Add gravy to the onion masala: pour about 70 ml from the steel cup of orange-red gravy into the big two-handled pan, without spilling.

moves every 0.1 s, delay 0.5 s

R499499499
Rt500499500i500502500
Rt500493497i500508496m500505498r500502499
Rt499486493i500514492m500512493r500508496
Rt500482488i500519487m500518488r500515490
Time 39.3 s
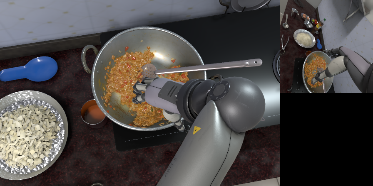C569 R509634286500600500418500558081t513490603i518589604m503590605r489590602e495606212

Rt500485488m500513490r500517489
Ri500511490m500511491r500511492
Ri500505495r500508493
Rr500504496
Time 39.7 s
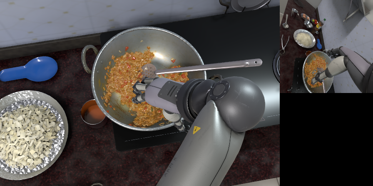C569 R509634286500600500418500558081t513487602i518591603m503592604r489591602e495606212

Ri500498501m500499501r500501499
R497502499501500502500t500507506i500489508m500490508r500489509
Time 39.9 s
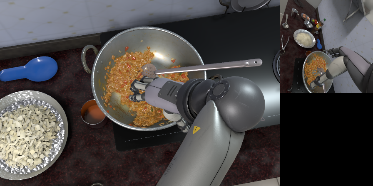C569 R509634286500600500418500558081t512475595i518603597m503603597r489600596e495606212

R494507500502501506500t500512509i500487509m500488509
R488514502504502511500i500488509m500488509r500488509
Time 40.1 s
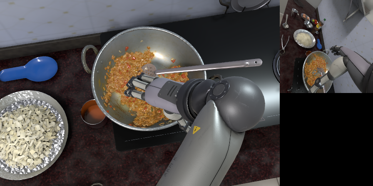C569 R509634286500600500418500558081t512470590i518609591m503608592r489608591e495606212

R482521503505503517500t500507505i500496503m500495503
R477525504506504521500t500504503i500496503m500496503
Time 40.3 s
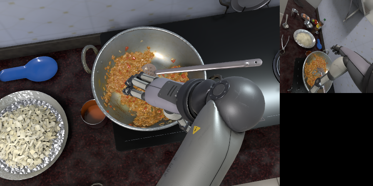C569 R509634286500600500418500558081t513469589i518610590m503611591r489610588e495606212

R476528504506506523500t500503502i500498501m500498501
R476528504506507523500t500499500i500496502m500497501
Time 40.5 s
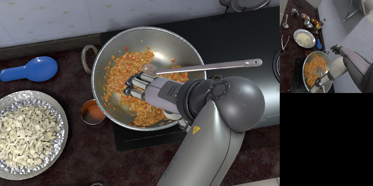C569 R509634286499600500418499558081t512472592i518605594m503606595r489605593e494606212

R476529504505509523500t500509503i500489504m500493502
R476530505505509522500t500498499i501500500m500500501
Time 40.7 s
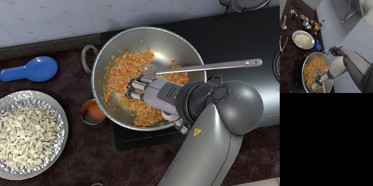C569 R507636287492600502419492559081t513480597i518598599m503599600r489598598e494606211

R476530505505510522500t500505501i500498500m500499500
R475530505504511522500t500497499i500506498m500503499
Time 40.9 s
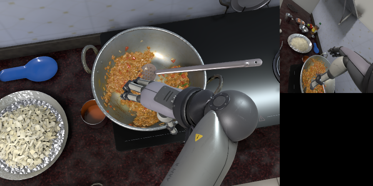C569 R503641288481598506422481560081t513482599i518597600m503597601r489596599e493605210

R474530504504512522500
R473530504504513521500i500503499
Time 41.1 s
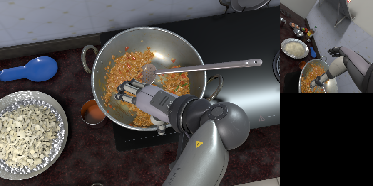C569 R498645289468594510428469562081t513483600i518594601m503595602r489596599e493605209

R472530504503513521500
R470529503503514520500
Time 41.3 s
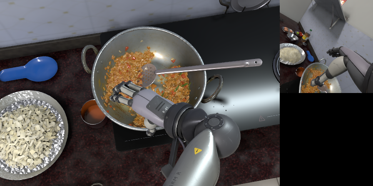C569 R494650290457589515436458565081t512485601i518591603m503593603r489596599e493605209

R469529503503515520500
R468528501503516519500
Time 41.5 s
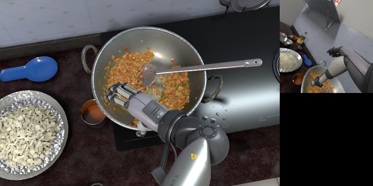C569 R490655291447583520446449567081t512485601i518593602m503594602r489596599e493606209

R467529500502517519500
R467528498502517518500e476518509
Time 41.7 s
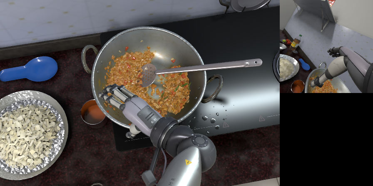C569 R485660292440575526457442569081t512484600i518595601m503595602r489596599e492606210

R468529497502518517500
R470529495502519517500
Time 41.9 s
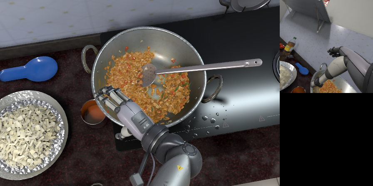C569 R480664293433567532470437571081t512484600i518595601m503595602r489596599e490608212

R472528494502520516500
R474528494502520516500
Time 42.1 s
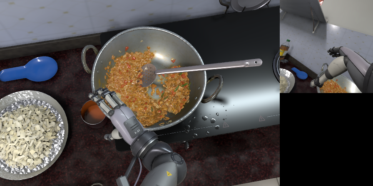C569 R475669294430559539483433572081t512484600i518595601m503595602r489596599e488610214

R477527494501520515500
R479526494500520515500
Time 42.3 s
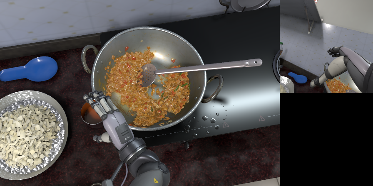C569 R469673294428552546497431572081t512484600i518595601m503595602r489596599e484613215

R482525494499521515500
R484524495498521514500
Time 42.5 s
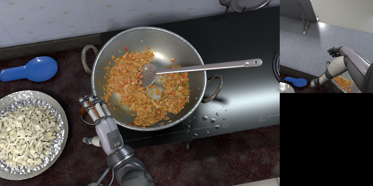C569 R464678294429544554511431571081t512484600i518595601m503595602r489596599e480616216

R487524495497521514500
R489523497496521514500
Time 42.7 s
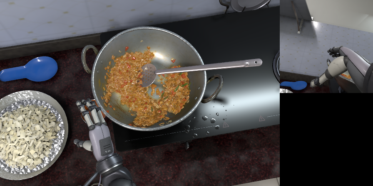C569 R460682293432538563525431568081t512484600i518595601m503595602r489596599e476620218

R490523498495521514500
R491522500495520513500
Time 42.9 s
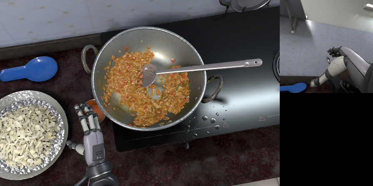C569 R457686293436532570538434565081t512484600i518595601m503595602r489596599e473624219

R492521501494520513500
R493521502494520513500
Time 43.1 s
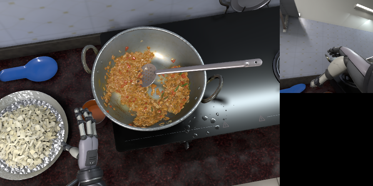C569 R454690292443528577551438560081t512484600i518595601m503595602r489596599e471627220

R494520502493520514500
R495520503493519514500
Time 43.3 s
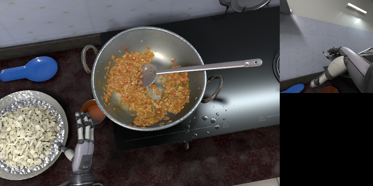C569 R453694292450525583562444555081t512484600i518595601m503595602r489596599e470630222

R496520504492519514500
R497520505492519514500
